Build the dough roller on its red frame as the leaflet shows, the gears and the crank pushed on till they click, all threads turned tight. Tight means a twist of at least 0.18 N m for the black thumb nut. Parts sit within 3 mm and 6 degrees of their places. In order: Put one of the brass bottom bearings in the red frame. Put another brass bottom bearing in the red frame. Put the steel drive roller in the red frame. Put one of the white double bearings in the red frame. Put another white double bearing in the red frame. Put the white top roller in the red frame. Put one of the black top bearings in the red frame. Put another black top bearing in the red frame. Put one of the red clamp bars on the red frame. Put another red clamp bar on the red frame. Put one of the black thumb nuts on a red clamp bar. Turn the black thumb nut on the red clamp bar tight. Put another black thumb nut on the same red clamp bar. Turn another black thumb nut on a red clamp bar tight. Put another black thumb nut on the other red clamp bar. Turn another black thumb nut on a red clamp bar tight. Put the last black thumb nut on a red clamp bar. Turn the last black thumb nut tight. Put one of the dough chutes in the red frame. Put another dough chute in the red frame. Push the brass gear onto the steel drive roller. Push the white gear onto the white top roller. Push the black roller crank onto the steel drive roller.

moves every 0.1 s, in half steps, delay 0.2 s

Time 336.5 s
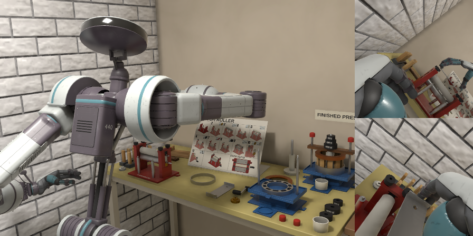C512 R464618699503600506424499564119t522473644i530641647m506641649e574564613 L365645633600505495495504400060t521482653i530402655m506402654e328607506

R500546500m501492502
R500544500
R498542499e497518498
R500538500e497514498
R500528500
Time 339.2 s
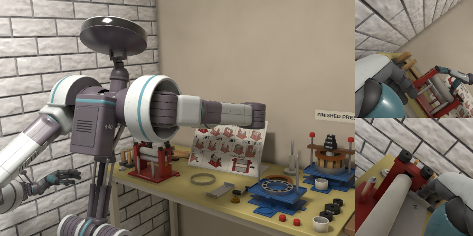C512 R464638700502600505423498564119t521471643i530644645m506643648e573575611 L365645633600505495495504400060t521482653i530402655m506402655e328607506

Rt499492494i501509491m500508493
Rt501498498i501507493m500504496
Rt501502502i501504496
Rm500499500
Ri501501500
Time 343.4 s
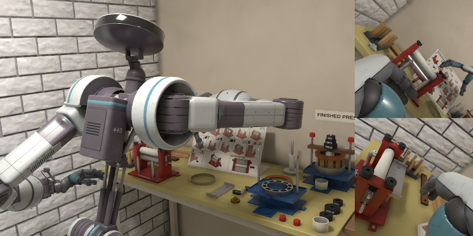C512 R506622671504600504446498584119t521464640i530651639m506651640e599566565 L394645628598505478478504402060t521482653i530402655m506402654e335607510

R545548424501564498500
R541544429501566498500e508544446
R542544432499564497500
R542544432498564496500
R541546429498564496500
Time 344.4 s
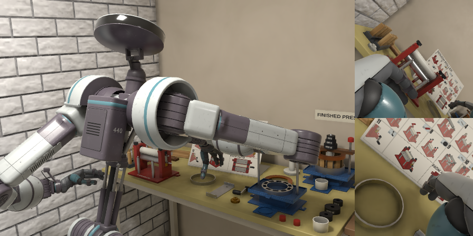C512 R531648631506600498556498583119t521464640i530651639m506651640e602592535 L394645628598505478478504402060t521482653i530402655m506402654e335607510

R514534478
R504520493
R501508498
R500500500498500499500
hold
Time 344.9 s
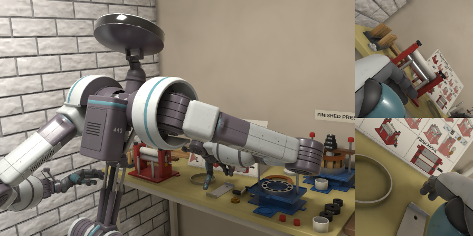C512 R534655624507600496565498576119t521464640i530651639m506651640e601596530 L394645628598505478478504402060t521482653i530402655m506402655e335607510

R500500500
R502502501
R501510503
R499520502
R499530502e496508502
R499532502
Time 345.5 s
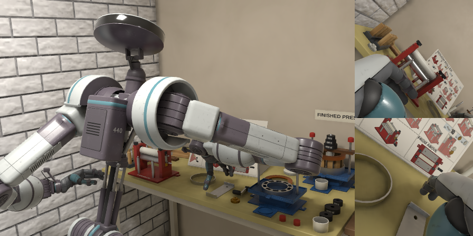C512 R535656624508600495565499576119t521464640i530651639m506651640e601597530 L394645628598505478478504402060t521482653i530402655m506402654e335607510

R500526500
R500516500
R500508500
hold
hold
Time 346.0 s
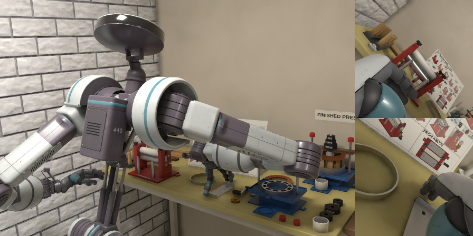C512 R534663624508600495565499576119t521464640i530651639m506651640e600599530 L394645628598505478478504402060t521482653i530402655m506402654e335607510

hold
Rt500504501i500496503m500497503
Rt500505502i500495504m500495504
Ri500495504m500495504
Rt500502501i500495504m500495504
Ri500495504m500495504
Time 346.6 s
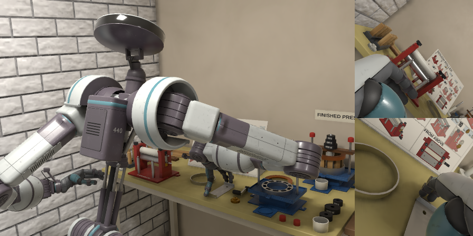C512 R534663624508600495565499576119t521469641i530646643m506647644e600599530 L394645628598505478478504402060t521482653i530402655m506402654e335607510

Ri500495504m500495504
Rt500494497i500499500m500495504
Rt500494497m500494504
Rm500494503
Rt500502501i500499501m500498500
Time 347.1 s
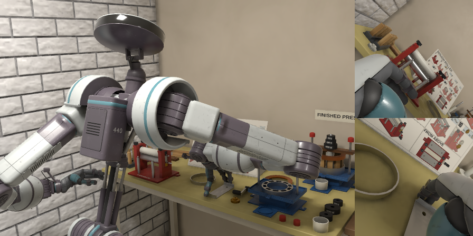C512 R534663625508600496565498576119t521465640i530642646m506640650e600599530 L394645628598505478478504402060t521482653i530402655m506402654e335607510

Rt500507503i500495502m500499499
Rt500510505i500492503m500498499
Rt500509504i500493503m500495501
Rt499507503i500492504m500490503
R500500500i500490504
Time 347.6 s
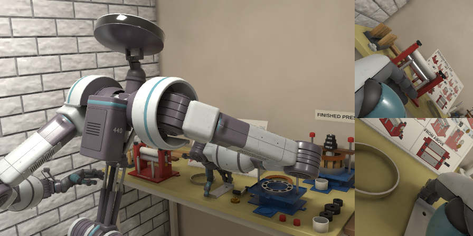C512 R534663624507600495565499576119t522472643i530641646m506640649e600599530 L394645628598505478478504402060t521482653i530402655m506402655e335607510

Rt497503501
hold
R500488500
R500468500
R500438500e510472511
R498406499t497502500m500488503e514456518
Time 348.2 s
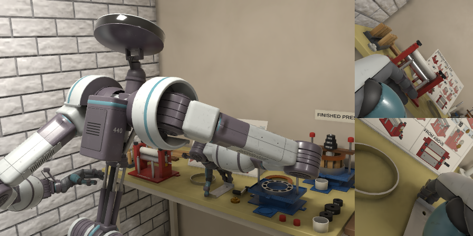C512 R534661624507600495565499576119t523473644i530641647m506640650e600598530 L394645628598505478478504402060t521482653i530402655m506402655e335607510

R495382504e513450532
R485378509497502501500e510452549
R465386518497498501500e500460573
R442398532498492499500e488466599
R423418544498480499500e478472611
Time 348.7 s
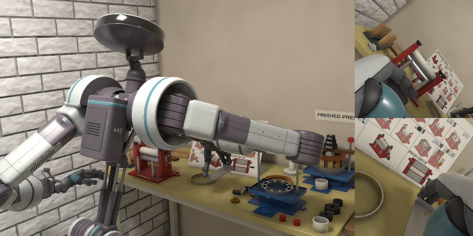C512 R532634626507600496565499576119t523473644i530641647m506640650e603586540 L394645628598505478478504402060t521482653i530402655m506402654e335607510

R409436552498466499500t496502500i500489504m500487502e473472608
R400456556498454499500e470476597
R394468557500444500500e471478585
R391480557499438502500e471482574
R393488559499434502500e470488564
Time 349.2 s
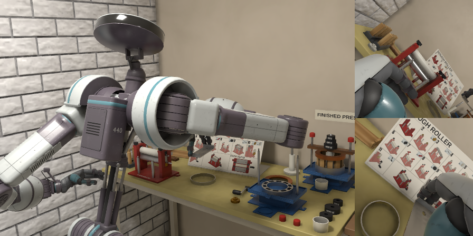C512 R509616638509600497540499592119t522472643i530640647m506640650e596579568 L394645628598505478478504402060t521482653i530402655m506402654e335607510

R392492560501430503500e469488558
R392498560501430503500e468494555
R392500560501430503500e461496558
R392500560501432503500e458494561
R393500559501436503500e450496565
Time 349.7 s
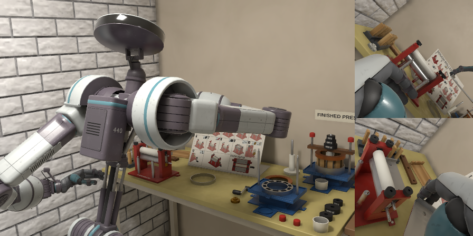C512 R480613654510599501478501597119t522472643i530640647m506639650e586575586 L394645628597505478478504402060t521482653i530402655m506402654e335607510

R392500560501440503500t498502500i500489504m500488502e441496569
R396502558501448503500e435498568
R402502555501458503500e432498564
R424510542501472503500e444506548
R455518526501488503500e465512526
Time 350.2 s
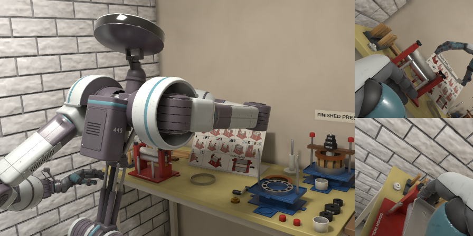C512 R451614670508600506430501571119t522471643i530640647m506639650e568573606 L394645628597505478478504403060t521482653i530402655m506402654e335607510

R481518512501496503500
R495508504
R502502501
hold
hold
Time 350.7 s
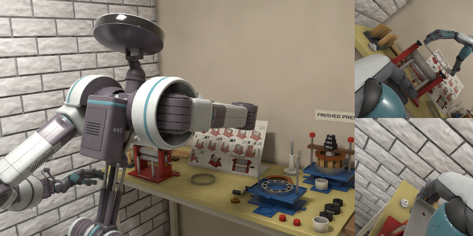C512 R442617675506600506423501564119t522471643i530640647m506639650e563575609 L394645628597505478478504402060t521482653i530402655m506402654e335607510

R502508501503500502500
R504516500506500506500
R506530499
R503538499
R500546500
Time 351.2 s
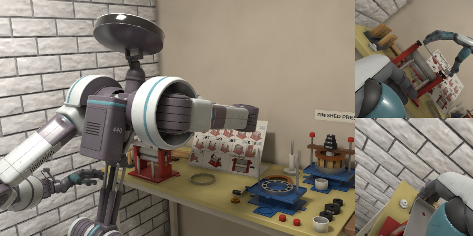C512 R442619675503600509423497564119t522471643i530640647m506639650e565579607 L394645628598505478478504402060t521482653i530402655m506402654e335607510

R499548502
R500544500
R501538498
R501526498
R500516500
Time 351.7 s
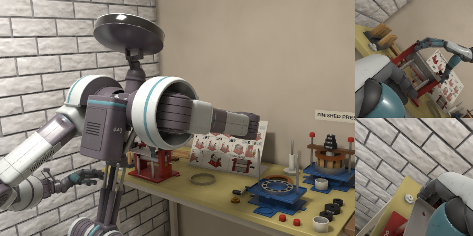C512 R442631675503600509423497564119t522471643i530640647m506639650e564586605 L394645628598505478478504402060t521482653i530402655m506402655e335607510

Re502498501
R500502500
hold
hold
R498502499501502498500
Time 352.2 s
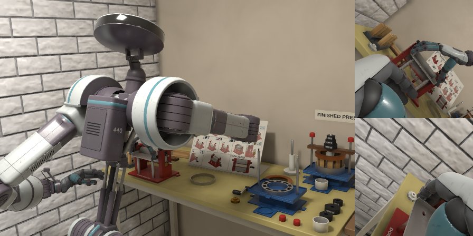C512 R442635675503600509423497564119t522471643i530640647m506639650e564587605 L394645628598505478478504402060t521482653i530402655m506402655e335607510

R498506499505502496500
R498508499505500496500
R499510497
R500510500
R500510500
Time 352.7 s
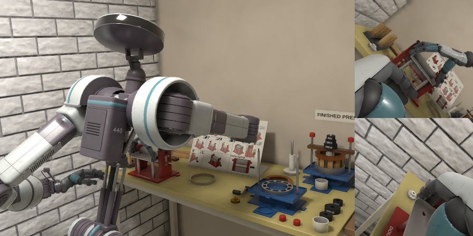C512 R442636675505599511424497565119t522471643i530640647m506639650e564588605 L394645628598505478478504402060t521482653i530402655m506402654e335607510

R500506500
hold
hold
Rt499502501i500494503m500494502
Rt501500500i500500501m500500501
